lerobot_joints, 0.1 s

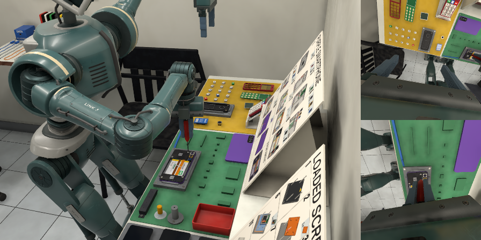R joints 77 19 -82 108 -101 97 166, 374 -12 94, 0 0 -100, 98 19 0, 14. L joints -12 123 30 110 125 -92 32, 365 337 321, 0 0 -100, 0 -100 0, 110. Torso joints 363. Base. Camera 698 -992 759, -28 81 -51, 95 29 -7
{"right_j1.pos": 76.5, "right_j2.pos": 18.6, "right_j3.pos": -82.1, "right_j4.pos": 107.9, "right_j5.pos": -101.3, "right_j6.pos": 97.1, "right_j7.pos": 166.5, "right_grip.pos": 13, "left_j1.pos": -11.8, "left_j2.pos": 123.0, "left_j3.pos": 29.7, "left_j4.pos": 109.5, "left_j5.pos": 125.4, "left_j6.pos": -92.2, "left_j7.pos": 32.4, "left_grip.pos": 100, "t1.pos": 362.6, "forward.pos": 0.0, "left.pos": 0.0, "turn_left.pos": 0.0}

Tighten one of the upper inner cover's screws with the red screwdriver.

{"right_j1.pos": 76.8, "right_j2.pos": 18.6, "right_j3.pos": -81.9, "right_j4.pos": 108.0, "right_j5.pos": -100.9, "right_j6.pos": 97.4, "right_j7.pos": 166.6, "right_grip.pos": 0, "left_j1.pos": -11.8, "left_j2.pos": 123.0, "left_j3.pos": 29.7, "left_j4.pos": 109.5, "left_j5.pos": 125.4, "left_j6.pos": -92.2, "left_j7.pos": 32.4, "left_grip.pos": 100, "t1.pos": 362.6, "forward.pos": -0.1, "left.pos": 0.0, "turn_left.pos": 0.0}
